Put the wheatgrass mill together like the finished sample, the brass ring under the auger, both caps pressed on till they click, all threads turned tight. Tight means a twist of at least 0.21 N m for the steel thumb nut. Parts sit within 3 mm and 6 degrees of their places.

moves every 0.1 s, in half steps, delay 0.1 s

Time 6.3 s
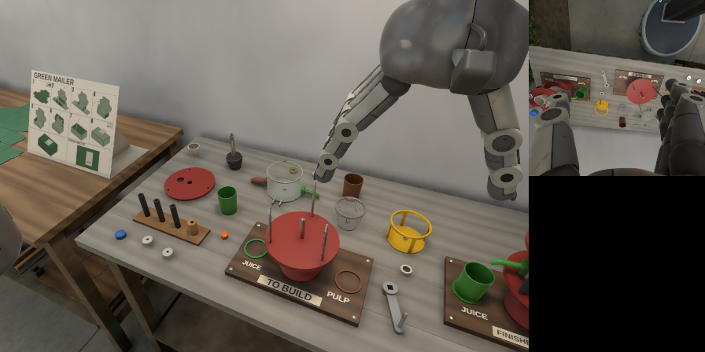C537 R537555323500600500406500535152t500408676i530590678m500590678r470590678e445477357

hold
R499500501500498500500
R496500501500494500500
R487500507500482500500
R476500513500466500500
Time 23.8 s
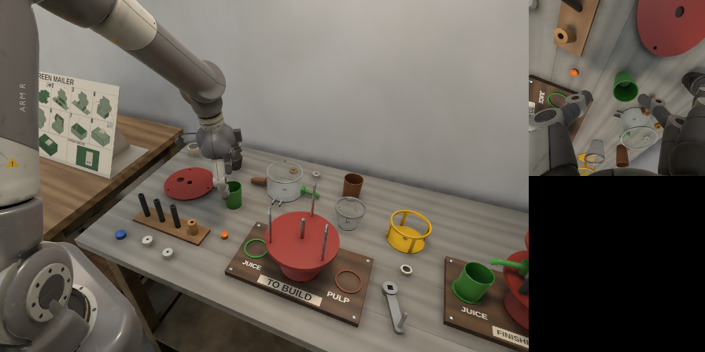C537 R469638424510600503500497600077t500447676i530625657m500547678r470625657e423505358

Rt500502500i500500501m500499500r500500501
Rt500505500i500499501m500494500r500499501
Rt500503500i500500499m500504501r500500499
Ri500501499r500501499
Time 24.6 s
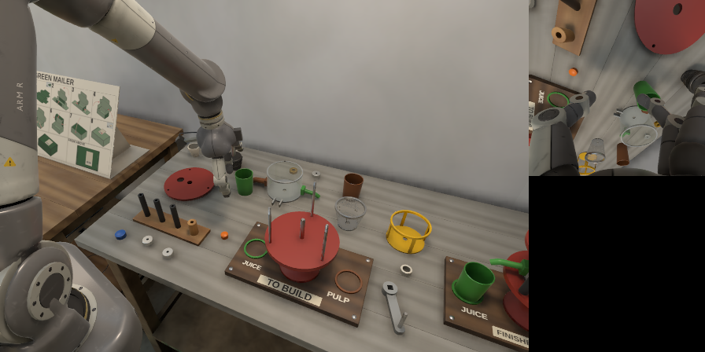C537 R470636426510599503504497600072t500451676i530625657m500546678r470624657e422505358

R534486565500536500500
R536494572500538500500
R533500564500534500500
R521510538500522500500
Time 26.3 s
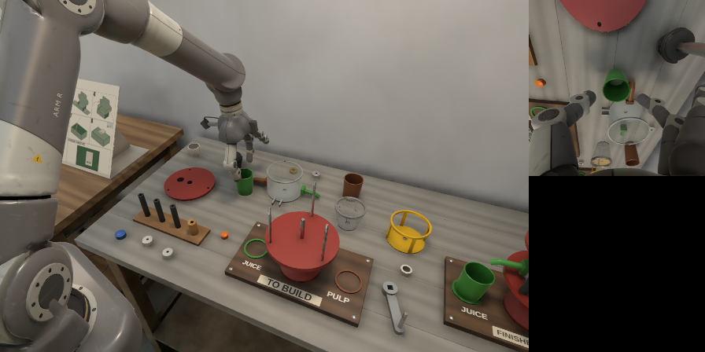C537 R480642444510599500535497594072t500451676i530625657m500546678r470625657e425519376

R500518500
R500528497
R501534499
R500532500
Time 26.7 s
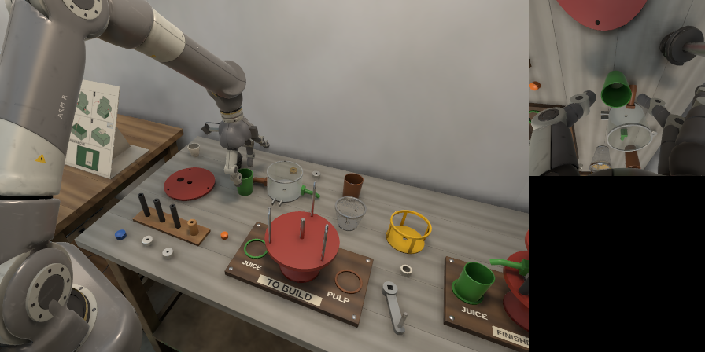C537 R480646444510599499535497594072t500451676i530625657m500546678r470625657e426521378

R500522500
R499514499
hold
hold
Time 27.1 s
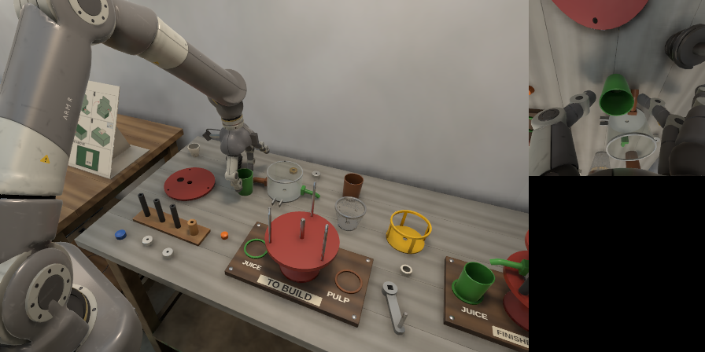C537 R480651444510599500535497594072t500451676i530625657m500546678r470625657e426523380

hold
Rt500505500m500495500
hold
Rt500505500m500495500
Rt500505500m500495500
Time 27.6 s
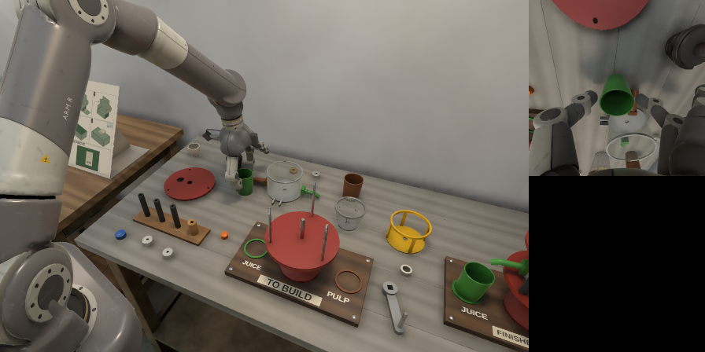C537 R480651444510599500535497594064t500455676i530625657m500542678r470625657e426523380

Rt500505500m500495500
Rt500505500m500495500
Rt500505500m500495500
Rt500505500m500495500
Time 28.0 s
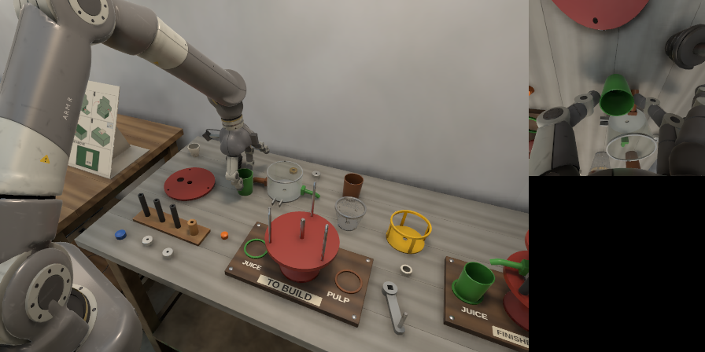C537 R480651444510599500535497594054t500460676i530625657m500537678r470625657e426523380

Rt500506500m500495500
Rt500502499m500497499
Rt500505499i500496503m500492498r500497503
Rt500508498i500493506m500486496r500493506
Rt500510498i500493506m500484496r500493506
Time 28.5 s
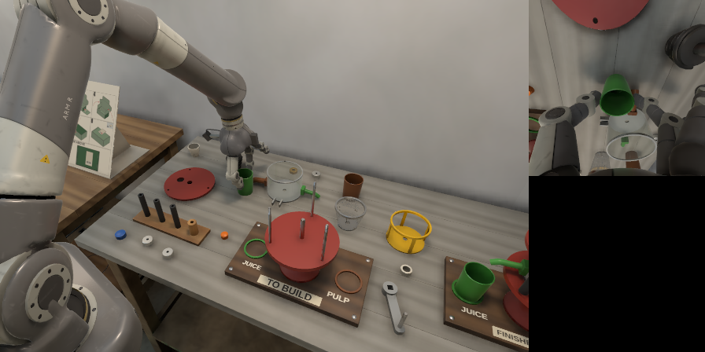C537 R480651444510599500535497594049t500462676i530624658m500535678r470624657e426523380

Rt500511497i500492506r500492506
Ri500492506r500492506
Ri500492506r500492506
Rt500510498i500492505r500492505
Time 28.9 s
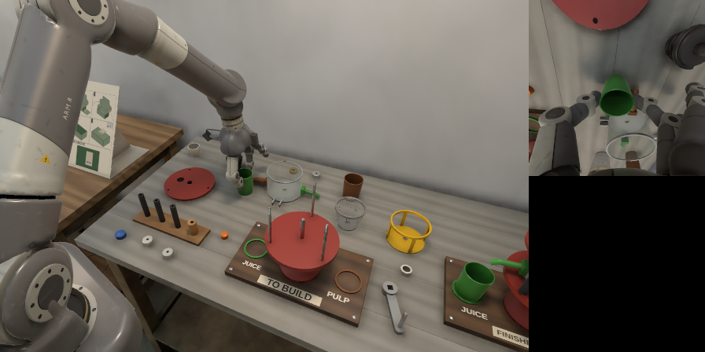C537 R480651444510599500535497594047t500463676i530614665m500534678r470615665e426523380

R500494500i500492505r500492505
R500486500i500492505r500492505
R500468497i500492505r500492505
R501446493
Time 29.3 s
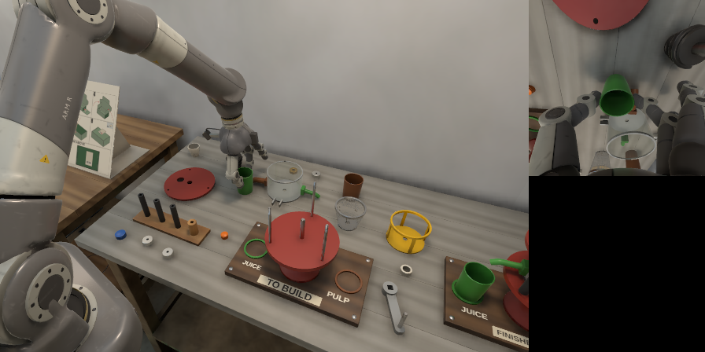C537 R480649444510599500535497594047t500463676i530605672m500534678r470605671e426522379

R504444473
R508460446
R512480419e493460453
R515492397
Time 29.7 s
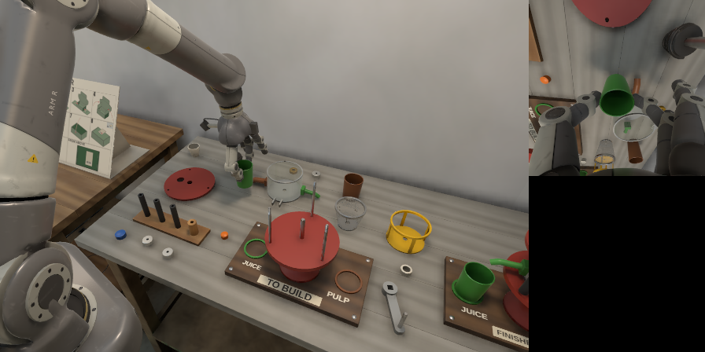C537 R481638436510599500535496594047t500463676i530599675m500534678r470599675e425513369

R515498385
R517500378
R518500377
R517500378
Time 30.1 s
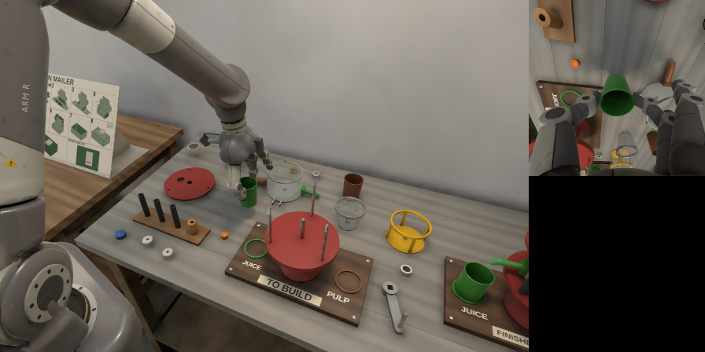C537 R484638410510599500534496594047t500463676i530599675m500534678r470599675e426504354

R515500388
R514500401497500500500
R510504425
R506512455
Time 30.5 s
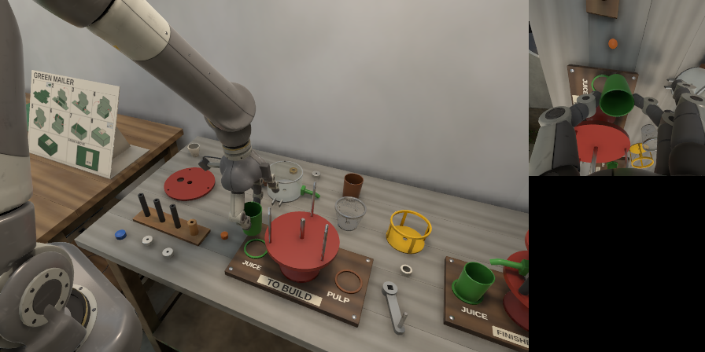C537 R487638389510599500534496594047t500463676i530599675m500534678r470599675e427499344

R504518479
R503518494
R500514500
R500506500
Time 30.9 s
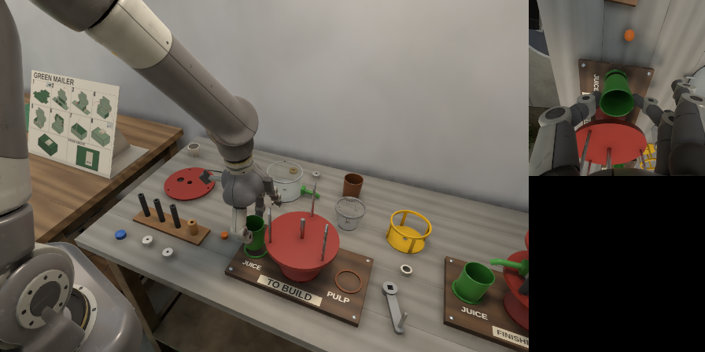C537 R488641382510599500534497594047t500463676i530599675m500534678r470599675e428499343

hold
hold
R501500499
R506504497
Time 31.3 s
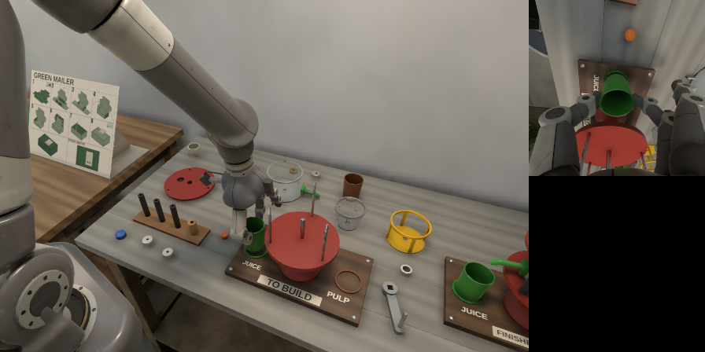C537 R488642382510599499534497594047t500463676i530599675m500534678r470599675e428499344

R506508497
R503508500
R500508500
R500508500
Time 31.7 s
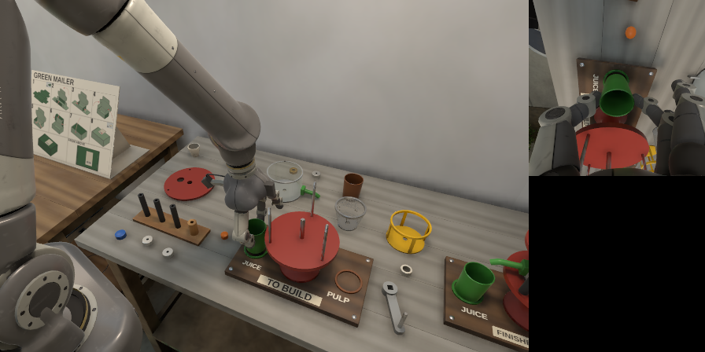C537 R489644382510599499534497594047t500463676i530599675m500534678r470599675e429500345

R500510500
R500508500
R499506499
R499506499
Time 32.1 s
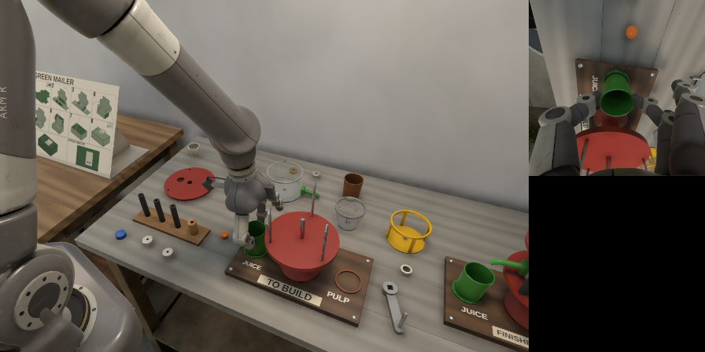C537 R489646382510599499534497594047t500463676i530599675m500534678r470599675e430501346

Rt500505499m500491498
R500502500t500501500m500499500
Rt500499500m500501500
Rt500497500m500502500
Rt500496500m500503500
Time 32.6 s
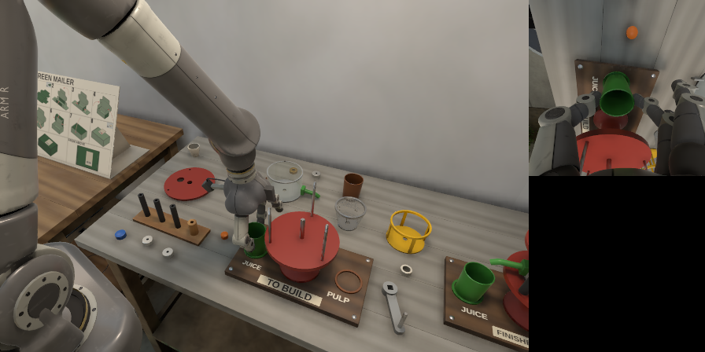C537 R489646382510599499534497594050t500462676i530599675m500535678r470599675e430501347

Rt500493500i500506497m500507500r500506497
Rt500493500i500514491m500508500r500514491
Ri500518488r500513492
Ri500516488r500511492
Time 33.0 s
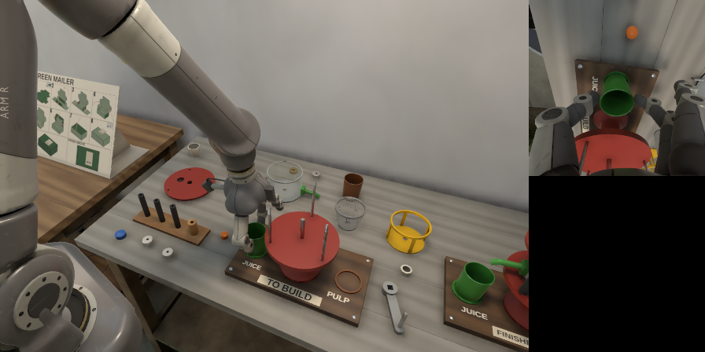C537 R489646382510599499534497594062t500457676i530605672m500541678r470605672e430501347

Ri500512490r500510492
Ri500508494r500509492
Ri500505496r500512490
Rr500510491
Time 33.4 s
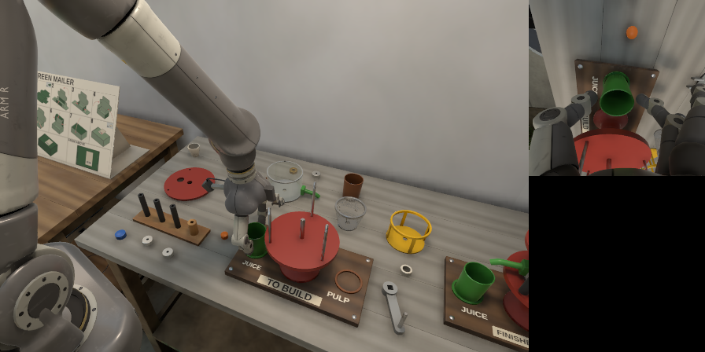C537 R489646382510599499534497594067t500454676i530622659m500544678r470615665e430501347

Rr500505496
Rr500502498
hold
hold
R500490500
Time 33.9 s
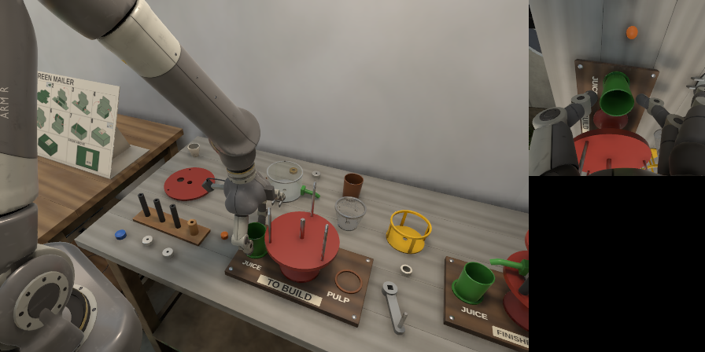C537 R489646382510599499534497594067t500454676i530624657m500544678r470624657e430501347

R501476501t500497500m500502500
R507448504500502500500
R517426511501506501500
R540422528503516506500t500499500
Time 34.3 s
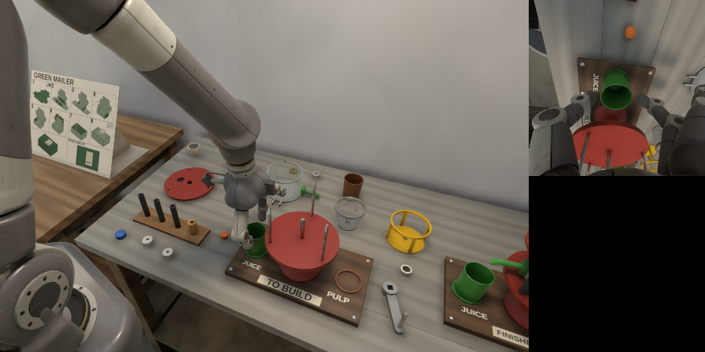C537 R490641382510599499535497594070t500452676i530624657m500545678r470624657e428499343

R564436544504526510500
R588464562504534513500e541532564
R602488570507540513500e558550586
R608500576510542513500
